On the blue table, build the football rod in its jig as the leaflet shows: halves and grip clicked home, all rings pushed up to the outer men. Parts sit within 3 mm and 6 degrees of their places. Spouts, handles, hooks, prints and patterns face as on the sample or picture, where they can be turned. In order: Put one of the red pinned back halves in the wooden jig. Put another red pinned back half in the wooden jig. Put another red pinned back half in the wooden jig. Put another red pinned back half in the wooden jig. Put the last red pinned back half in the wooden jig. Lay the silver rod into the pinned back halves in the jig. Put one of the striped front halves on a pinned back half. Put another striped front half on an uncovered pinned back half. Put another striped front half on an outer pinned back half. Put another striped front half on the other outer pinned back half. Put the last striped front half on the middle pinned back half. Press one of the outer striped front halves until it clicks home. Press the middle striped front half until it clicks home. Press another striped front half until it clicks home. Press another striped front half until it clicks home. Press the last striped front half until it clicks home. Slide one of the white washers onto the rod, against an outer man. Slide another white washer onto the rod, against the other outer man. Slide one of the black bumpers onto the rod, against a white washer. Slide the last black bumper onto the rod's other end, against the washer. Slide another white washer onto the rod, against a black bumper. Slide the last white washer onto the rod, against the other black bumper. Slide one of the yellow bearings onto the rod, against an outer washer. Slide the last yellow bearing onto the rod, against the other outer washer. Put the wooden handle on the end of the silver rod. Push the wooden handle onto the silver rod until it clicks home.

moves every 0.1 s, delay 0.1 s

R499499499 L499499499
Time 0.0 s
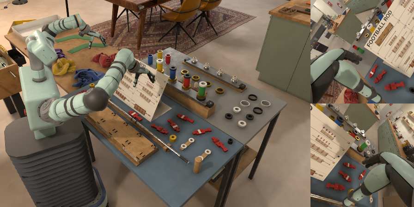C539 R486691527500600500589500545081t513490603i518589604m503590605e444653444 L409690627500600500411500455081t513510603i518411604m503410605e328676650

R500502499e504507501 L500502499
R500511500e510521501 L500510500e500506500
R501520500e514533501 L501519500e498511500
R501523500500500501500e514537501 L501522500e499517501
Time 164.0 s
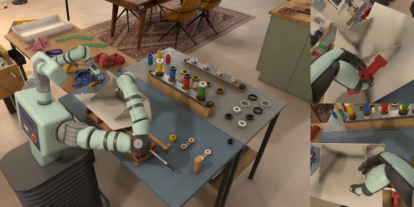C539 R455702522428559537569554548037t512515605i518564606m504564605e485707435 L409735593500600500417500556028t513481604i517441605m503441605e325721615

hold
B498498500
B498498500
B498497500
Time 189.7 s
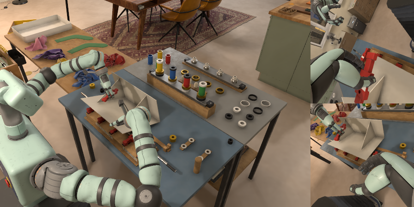C539 R456695453414551510538548579037t512515605i518564606m504564605e495688361 L440707523513598513452495588024t519479605i517444605m503442605e358688538

R479521490524481510500e487564497
R483518488528486510500e478567490
R488516486531492509500
R495515483533499508500
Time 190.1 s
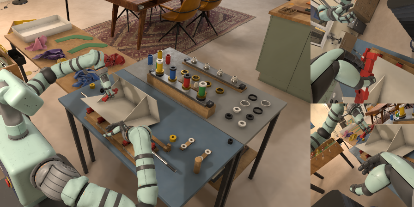C539 R447704449407537501508518598037t512515605i518564606m504564605e489716359 L440707523513598513452495588024t519479605i517444605m503442605e358688538

R502515480534506506500e448560473
R508516477532513504500e440551469
R513518474529520501500e432542468
R517520470525526498500e427532467
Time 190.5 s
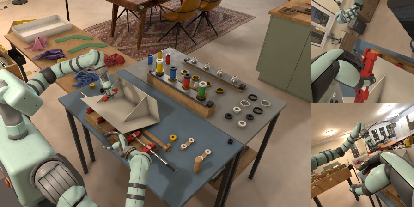C539 R448710442406523524517469594037t512515605i518564606m504564605e466742347 L440707523513598513452495588024t519479605i517444605m503442605e358688538

R519522467519529495500e425520469
R520524463514531492500e425510472
R520525460508533489500e427501476
R519526458503533487500e432495481
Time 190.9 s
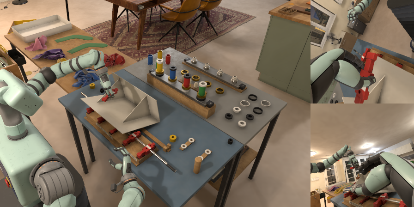C539 R459722426433515573551439560037t512515605i518564606m504564605e424751330 L440707523513598513452495588024t519479605i517444605m503442605e358688538

R517525457499531485500e438489485
R515524457495529484500e446485489
R511521460492525485500e454485493
R507516466491519488500e464486496
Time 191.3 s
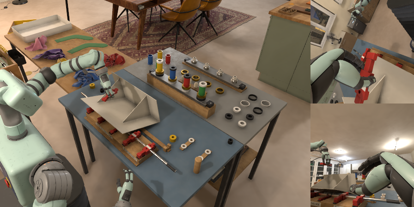C539 R467732410473527593559429538037t512515605i518564606m504564605e404747326 L440707523513598513452495588024t519479605i517444605m503442605e359688538

R504511473493514491500e474488498
R502507481495509494500e482492499
R500503490497505497500e491496499
Re497499499
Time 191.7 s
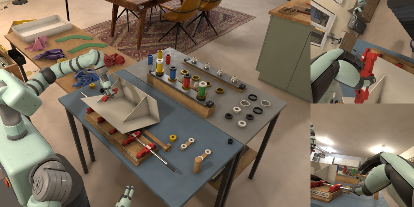C539 R470738398500539592556424532037t512515605i518564606m504564605e391742325 L440707523513598513452495588024t519479605i517444605m503442605e359688538

hold
hold
hold
hold
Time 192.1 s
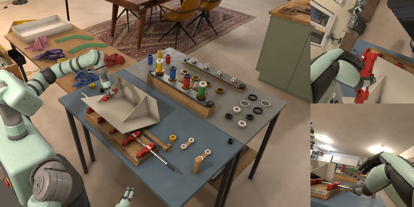C539 R470739397502540592556424532037t512515605i518564606m504564605e390741325 L440707523513598513452495588024t519479605i517444605m503442605e359688538

hold
R499499500
hold
R499499500
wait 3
B501503500
B504510500
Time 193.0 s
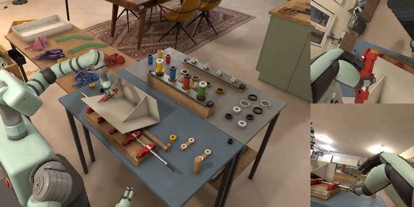C539 R470739397502540592556424532037t512515605i518564606m504564605e390742325 L440707523513598513452495588024t519479605i517444605m503442605e359688538

B507518500
B509526500
B512533501
B515540501
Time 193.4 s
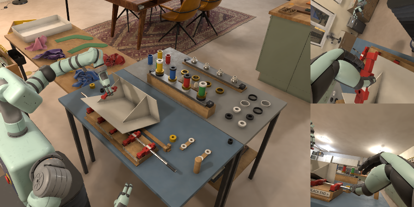C539 R468739403501540592557424532037t512515605i518564606m504564605e387741332 L438707529513598513452494588024t519479605i517444605m503442605e355688545

B517546500
B519552500
B521556501
B522560501
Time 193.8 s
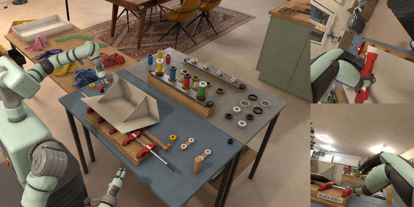C539 R459739423501540592556424532037t512515605i518564606m504564605e379742352 L429707549513598513452495588024t519479605i517444605m503442605e347688565

L498499501 B523563500
B524564500
B524564501
B524565501
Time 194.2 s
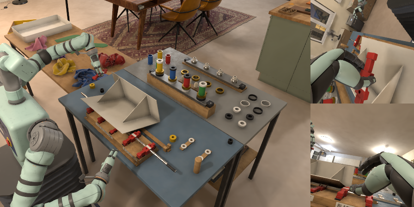C539 R448739451501540592556424532037t512515605i518564606m504564605e368742379 L417707576513598513452495588024t519479605i517444605m503442605e336688592

B523563500
B522560500
B521557501
B519553501
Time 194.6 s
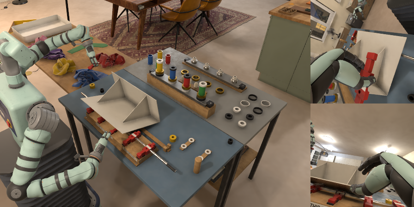C539 R436739479501540592556424533037t512515605i518564606m504564605e356741406 L405707604513598513452495588024t519479605i517444605m503442605e324688619

B518548500
B516542500
B513535501
B510528501
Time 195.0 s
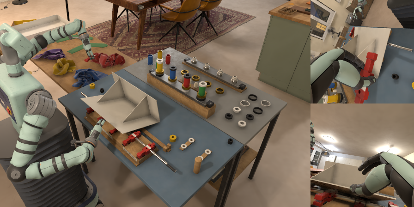C539 R426738500501540592556424533037t512515605i518564606m504564605e347741427 L395707626513598512452495587024t519479605i517444605m503442605e314688640

L501497495500500500500 B507520500
L500497496 B504512500
hold
hold
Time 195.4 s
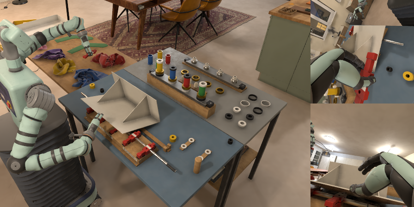C539 R422738509501540592556424533037t512515605i518564606m504564605e343741436 L391707635513598512452496587024t519479605i517444605m503442605e310688649

hold
L500499499
hold
hold
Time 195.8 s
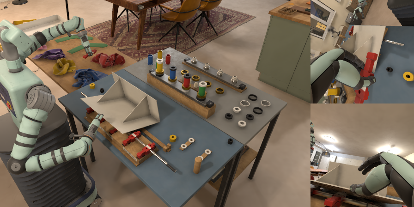C539 R423739509501540592556424532037t512515605i518564606m504564605e343741436 L392707634513598512452495587024t519479605i517444605m503442605e310688649

hold
hold
hold
R499504505501498498500t500503500i500497500m500497500 L497506494
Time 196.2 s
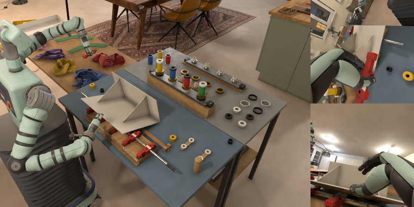C539 R423739509501540592556424533037t512515605i518564606m504564605e343741436 L392707634513598512452495587024t519479605i517444605m503442605e310688649

R499509512503495496500t500505499i500496499m500498499 L495515491
R499512516504494495500t500503500i500497500m500498500 L494519489
R499513517503493495500t500503500i500497500 L494520488
R500513518503493495500t501506499i499495499m500498500 L493520487
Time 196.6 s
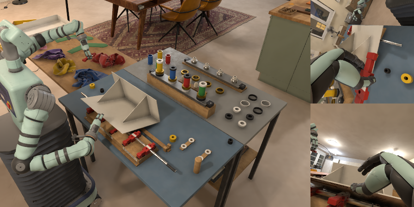C539 R423742514498536593550420533030t513518604i518561605m504562605e346746440 L390713631513598513451495587024t519479605i517444605m503442605e308692650

R501512517503493496500t500499500i500501500m500499500 L493520487
R502509516502494497500t500498500i500502500 L493521487
R504506514500495499500 L494521487
R505504512499496500500 L494518488
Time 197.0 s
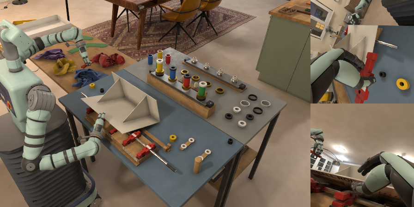C539 R423748522490533594542416534028t513519604i518560605m504560605e353752445 L388723626513598513451495587024t519479605i517444605m503442605e304698650

R504503511500496500500 L495514490
R504502511500497500500 L497508494
R504502510500497499500
R502501505
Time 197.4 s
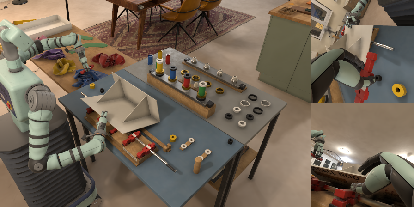C539 R425750527484533593540416536030t513518604i518560605m504560605e360754447 L386729622513598513451495587024t519479605i517444605m503442605e302702649

R500499501
hold
hold
Rt500504500i500495500m500495500
hold
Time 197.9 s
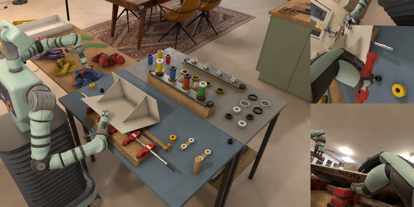C539 R426751529483533593539415537030t513518604i518560605m504560605e362755448 L386729622513598512452495587024t519479605i517444605m503442605e302702649

Rt500504500i500494500m500495500
Rt500504500i500494500m500495500
Ri500494500m500495500
Rt500503500i500494500m500495500
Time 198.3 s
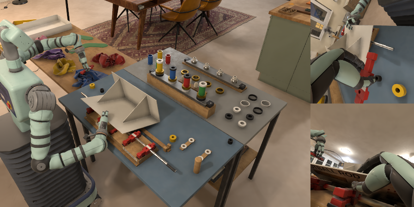C539 R426751529483533593539415537019t513522604i518554606m504555605e362755448 L386729622513598512452495587024t519479605i517444605m503442605e302702649

Rt500503500i500494500m500495500
Rt500504500i500494500m500495500
Rt500504500i500494500m499500500
Rt500504500
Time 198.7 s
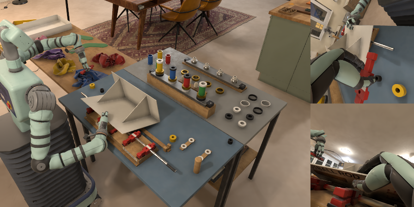C539 R426750529483533593539415537010t513526604i518547606m504550606e362755448 L386729622513598512452495587024t519479605i517444605m503442605e302702649

Rt500504500i500499499m500501499
Rt500504500
Rt500504500
Rt500504500
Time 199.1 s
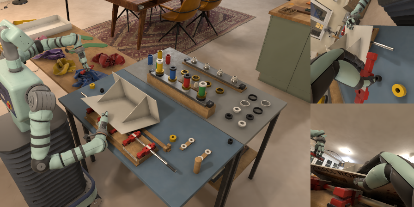C539 R426750529483533593539415537005t513531604i518546606m503550605e362755448 L386729622513598512452495587024t519479605i517444605m503442605e302702649

Rt499504500
Rt499504500
Rt500503499i499495499m500499500
Rt501507497i499492497m500497499
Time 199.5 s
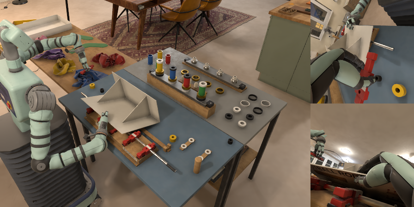C539 R426751529483533593539415537002t513534605i518547606m504550605e362755448 L386729622513598512452495587024t519479605i517444605m503442605e302702649

Rt502510495i499490496m500496498
hold
Rt502511496i499490497m500496499
hold
Ri499490496
hold
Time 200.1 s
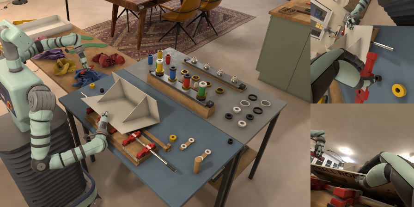C539 R426750529483533593539415537000t513535604i518545606m503549605e362755448 L386729622513598512452495587024t519479605i517444605m503442605e302702649

Rt502512495
hold
R500495500499500501500
R502487502497500503500
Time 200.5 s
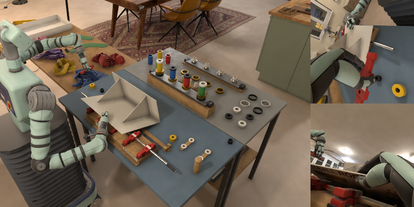C539 R426750529483533593539416537000t513535604i518545606m503548605e362755448 L386729622513598512452495587024t519479605i517444605m503442605e302702649

R504480505496500504500
R505477506496500504500
R507474507495501505500
R509471509494501506500
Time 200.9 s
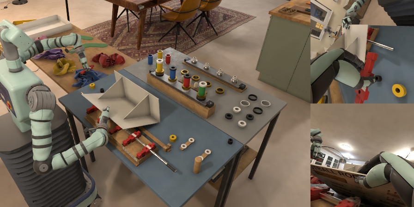C539 R428742531481538591544421542000t512535604i518545605m503548605e366753444 L386729622513598512452495587024t519479605i517444605m503442605e302702649

R511470511494500507500
R513470513494500507500
R514470514494500507500e551470482
R515471515494500507500
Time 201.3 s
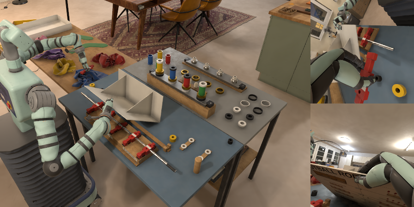C539 R434730536476544586552431550000t513535604i518545605m503548605e383745436 L386729622513598512452495587024t519479605i517444605m503442605e302702649

R516472516494501506500
R517473517494501506500
R518475518493500507500
R519477518493500507500
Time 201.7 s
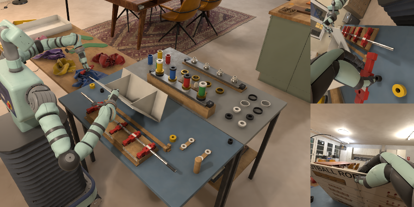C539 R441719544471550582559442556000t513535604i518545605m503547604e406727430 L386729622513598512452495587024t519479605i517444605m503442605e302702649

R520478519493501507500
R520479520493501507500
R521481521494500507500
R522482521494500506500
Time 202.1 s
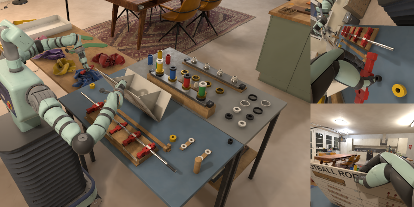C539 R450711552465555576565455562000t513535604i518546606m503547604e424705435 L386729622513598512451495587024t519479605i517444605m503442605e302702649

R523484522493501506500
R523486522493501507500
R523488522493500507500
R524489523493500506500
